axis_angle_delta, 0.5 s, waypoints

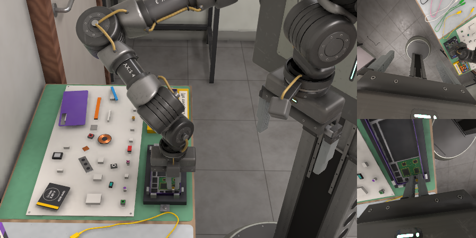R 359 -192 44, 0 0 -100, -77 64 0, 9. L 368 121 445, 0 0 -100, 0 -100 0, 110. Base. Camera 840 398 957, -48 -57 -67, -77 63 1

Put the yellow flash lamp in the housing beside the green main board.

right position: 0.1 0.2 -0.4; rotation: 1.00 0.03 -0.06 0.5; gripper: 0.9
left position: 0.0 0.0 0.0
base: 0.0 0.0 0.1
